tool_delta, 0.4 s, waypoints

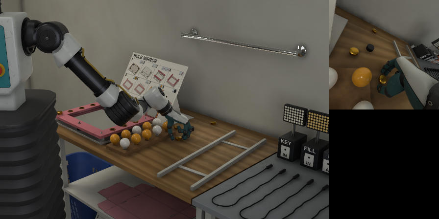R 55 763 1789, 0 100 0, 97 0 23, 36, tips 15 21 124, 24 72 126, 6 72 125, -10 41 66, -21 39 59. Base. Camera 779, 0 34 94, 100 1 0

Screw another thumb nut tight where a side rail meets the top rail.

R500500500500500499484t500508500i500489500m500491500l499500500 B500500500
